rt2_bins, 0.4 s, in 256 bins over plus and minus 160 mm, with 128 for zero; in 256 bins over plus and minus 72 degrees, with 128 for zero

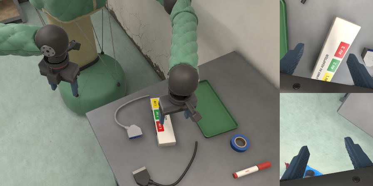R 705 -370 173, -5 -7 -100, 80 59 -8, 66. L 982 -117 95, -4 2 -100, -38 -93 0, 80. Camera 1280 -487 827, -49 37 -79, 61 79 -1

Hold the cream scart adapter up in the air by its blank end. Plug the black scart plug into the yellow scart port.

0 193 138 109 124 128 74 103 150 93 116 128 129 116 70
